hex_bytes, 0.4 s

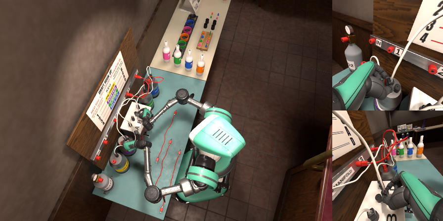R -272 1580 773, -64 69 34, 47 0 88, 5, tips 16 32 124, 16 60 125, 7 45 63, -10 43 56, -22 41 51. L -359 1567 543, -38 69 62, 85 0 52, 5, tips 16 -32 124, 16 -60 125, 7 -45 63, -10 -43 56, -22 -41 51. Base. Camera 1857, -4 89 45, 100 4 0

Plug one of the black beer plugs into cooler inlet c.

800800800800800800FFF800800800800800800800800800800800800800800800800800800800800800FFF800800800800800800800800800800800800800800800800800800
